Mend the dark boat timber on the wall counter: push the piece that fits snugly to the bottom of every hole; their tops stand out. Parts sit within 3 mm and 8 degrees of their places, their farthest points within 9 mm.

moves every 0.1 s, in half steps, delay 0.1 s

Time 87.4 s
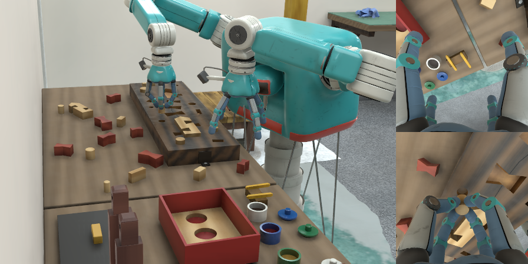C521 R471624630500600500600500501013t500487622i513500623m500514622r487500623e451551694 L522604534499600500446500584126t500573623i573500623m500427623r427500623e590568507

hold
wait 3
R500502498
hold
hold
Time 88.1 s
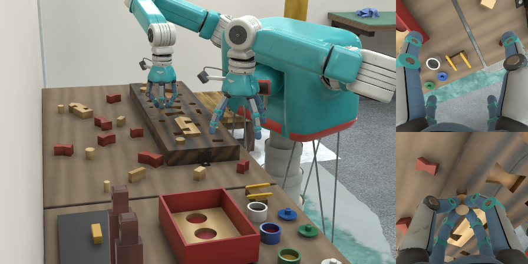C521 R471624630501600500600499501013t500487622i513500623m500514622r487500623e451551694 L522604534499600500446500584126t500573623i573500623m500427623r427500623e590568507

hold
R502518498
R502536498
R502534498
R502522498
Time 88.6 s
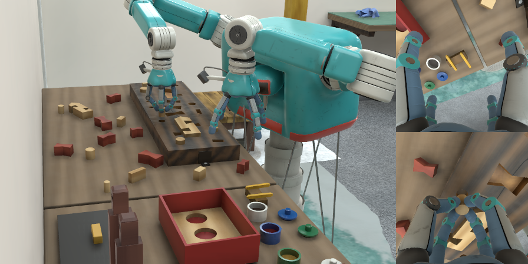C521 R471629630501600500600499501013t500487622i513500623m500514622r487500623e450554693 L522604534499600500446500584126t500573623i573500623m500427623r427500623e590568507

R502514498
R502512498
R502514498
R502518498
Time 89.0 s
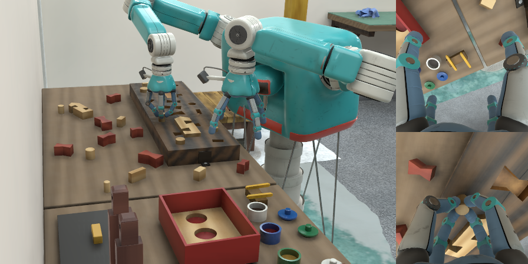C521 R471632630500600500600500501013t500488622i513500623m500514622r487500623e449555692 L522604534499600500446500584126t500573623i573500623m500427623r427500623e590568507

hold
hold
hold
R500514498500500498500
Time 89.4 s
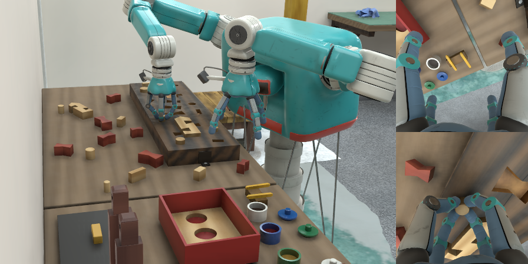C521 R471634630500600500600500501013t500488622i513500623m500514622r487500623e449556692 L522604534499600500446500584126t500573623i573500623m500427623r427500623e590568507

R500524498
R502522498
R502520498
hold
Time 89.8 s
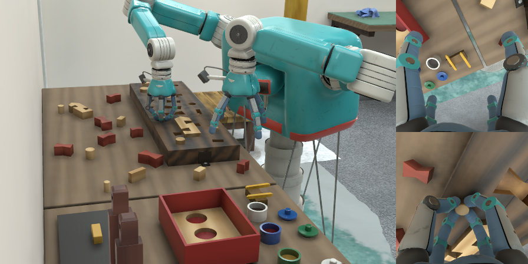C521 R471635630501600499600499501013t500488622i513500622m500514622r487500622e449557692 L522604535499600500446500584126t500573623i573500623m500427623r427500623e590568507

hold
R502510498t500517490i474500484m500475484r525500484
R502502498t500500501i499500500m500499500r501500500
R502500498t500499500i501500500m500501500r499500500
Rt500498500i502500500m500502500r498500500
Rt500497499i502500499m500503499r497500499
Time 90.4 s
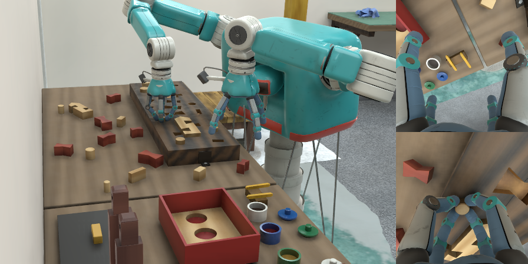C521 R471635630501600500600499501018t500485623i516500623m500516623r485500623e449557692 L522604534499600500446500584126t500573623i573500623m500427623r427500623e590568507

Rt500493499i507500499m500506499r493500499
Rt500493500i508500500m500506500r492500500
Rr494500501
R502490498t500492501i508500501m500508501r491500501
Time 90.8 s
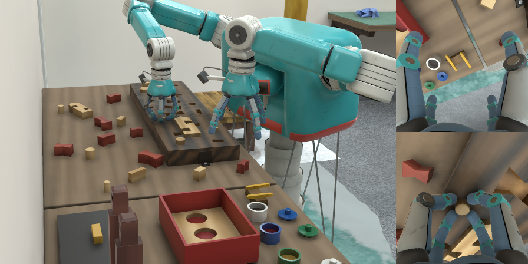C521 R471635630501600500600499501030t500478622i521500623m500521622r479500622e449557692 L522604534499600500446500584126t500573623i573500623m500427623r427500623e590568507

R500470498500500504500t500488501i514500501m500512501r486500501
R485460507500504504500i510500500r489500500
R462462521502510502500r494500500e502482560
R437474534502518500500e501492576
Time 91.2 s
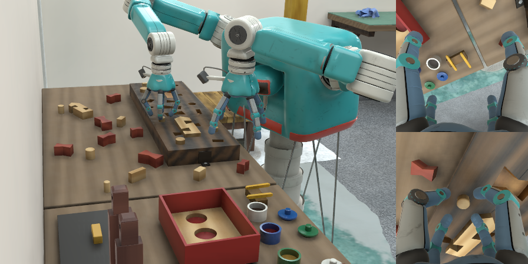C521 R469629631500600500600500499052t500467623i533500623m500532623r467500623e450553696 L522604534499600500446500584126t500573623i573500623m500427623r427500623e590568507

R419486545500522500500e502500585
R411498548500524500500
R409500550500526500500
R418506545500524500500
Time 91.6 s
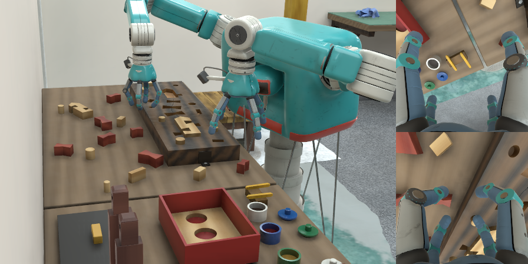C521 R451626641500600500598500482054t500466623i534500623m500534624r466500623e450554710 L522604534499600500446500584126t500573623i573500623m500427623r427500623e590568507

R434510536500520502500
R456512524502512502500
R475514514502506500500
R489512505500504500500
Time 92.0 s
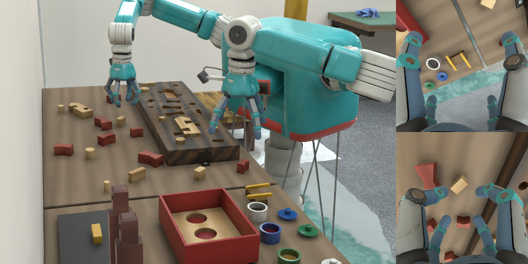C521 R437628648500600500596500470054t500466623i534500623m500534624r466500623e450556715 L522604534499600500446500584126t500573623i573500623m500427623r427500623e590568507

hold
hold
hold
hold
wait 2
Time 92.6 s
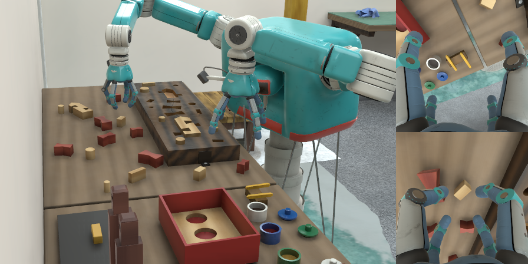C521 R437629649500600500595500469054t500466623i534500623m500534624r466500623e450556715 L522604534499600500446500584126t500573623i573500623m500427623r427500623e590568507

R504500498
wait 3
R502522498500498500500t500505500i495500500m500494500r505500500
R502544498500496500500
R502554498500496500500t500505500i495500500m500494500r505500500
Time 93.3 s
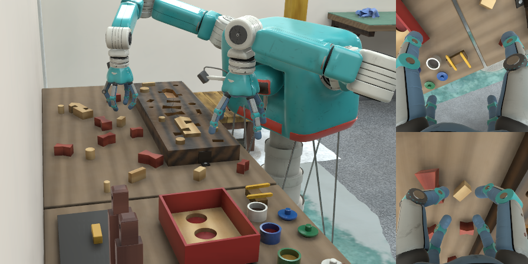C521 R437634648500600500596500470047t500470623i531500623m500530624r469500623e449559714 L522604534499600500446500584126t500573623i573500623m500427623r427500623e590568507

R502548498t500505500i495500500m500494500r505500500
R504534498t500505500i495500500m500494500r505500500
R504522498t500505500i495500500m500494500r505500500
Rt500505500i495500500m500494500r505500500
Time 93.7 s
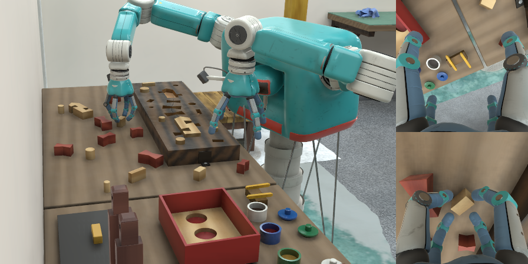C521 R437642648500600500596500471035t500476623i525500623m500524624r475500623e448562713 L522604534499600500446500584126t500573623i573500623m500427623r427500623e590568507

R502504500t500505500i495500500m500494500r505500500
Rt500505500i495500500m500494500r505500500
Rt500505500i495500500m500494500r506500500
Rt500505500i499500500m500494500r501500500
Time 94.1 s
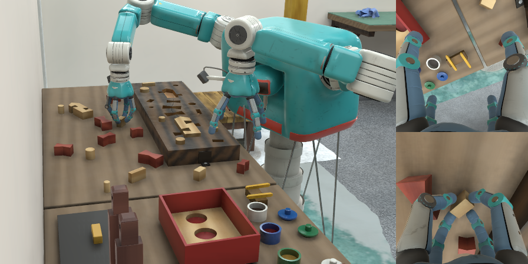C521 R437643648500600500596500471022t500482623i521500624m500517624r479500624e448563713 L522604534499600500446500584126t500573623i573500623m500427623r427500623e590568507

Rt500505499i500500499m500493499r500500499
Rt500505500i500500499m500493499
Rt500506497i490500496m500490495r511500495
Rt500518489i471500484m500473481r529500484
Rt500528478i460500469m500461463r541500468
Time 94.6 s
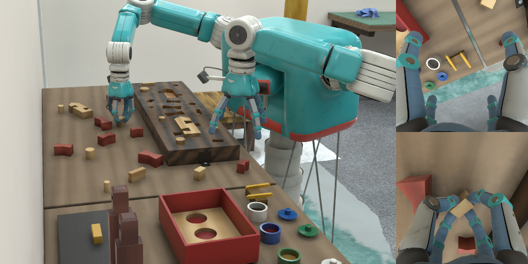C521 R437642648500600500596500471013t500486623i520500623m500513624r480500623e448562713 L522604534499600500446500584126t500573623i573500623m500427623r427500623e590568507

Rt500530475i457500463m500459458r543500463
hold
R502496498i458500464
R502482498e506486517
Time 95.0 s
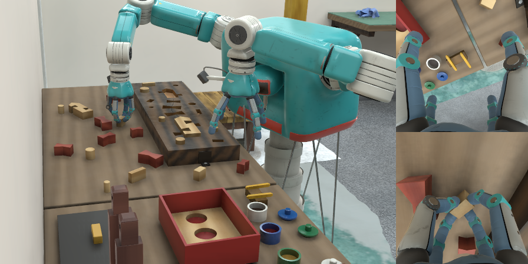C521 R437642648500600500596500471012t500487622i519500622m500512623r481500622e448562713 L522604534499600500446500584126t500573623i573500623m500427623r427500623e590568507

R502462498e508482519
R506442505e513474529
R513432513e516476542
R527438535e524474565
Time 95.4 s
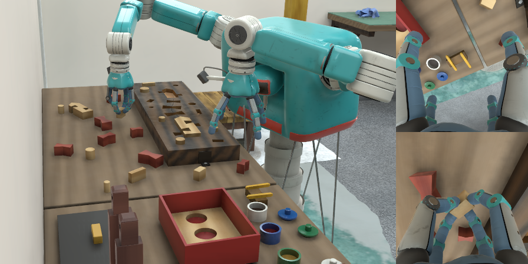C521 R438631650500600500596500471012t500487622i519500622m500512623r481500622e450557716 L522604534499600500446500584126t500573623i573500623m500427623r427500623e590568507

R539452556500502500500
R550472571
R553488577500504500500
R553496577
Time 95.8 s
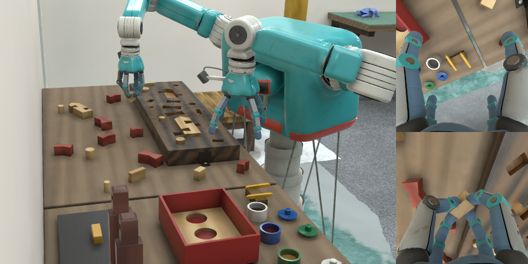C521 R447625664500600499595500470012t500487622i519500622m500512623r481500622e457553732 L522604534500600500446500584126t500573623i573500623m500427623r427500623e590568507

R553498575
R546500565502502500500
R536500550
R523500532500502498500
